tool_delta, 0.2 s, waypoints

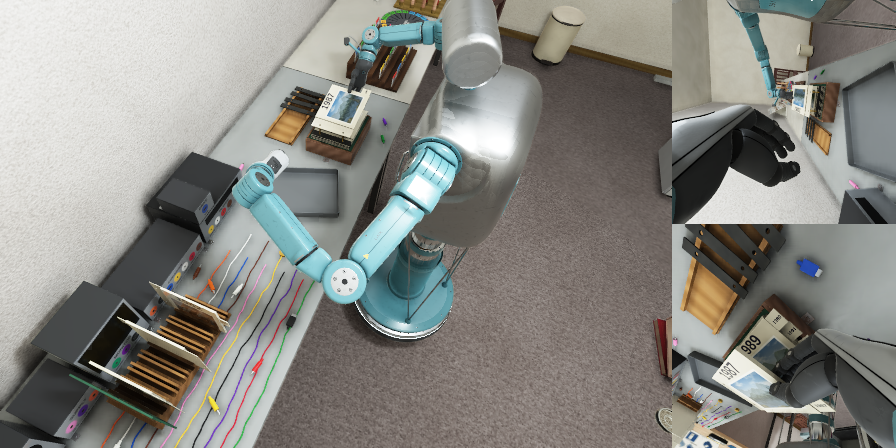R 103 951 1229, -38 6 -92, 8 100 3, 1, tips 15 36 124, 24 51 125, 6 53 125. L -144 809 719, -39 72 57, -65 21 -73, 15, tips 15 -32 124, 23 -62 125, 7 -62 125. Base. Camera 1110, 4 83 55, 100 -5 0

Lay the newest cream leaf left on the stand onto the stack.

R500505501500500500499t502515494i498492497m500495498 L500500500500500500499t500500500i500500500m500500500
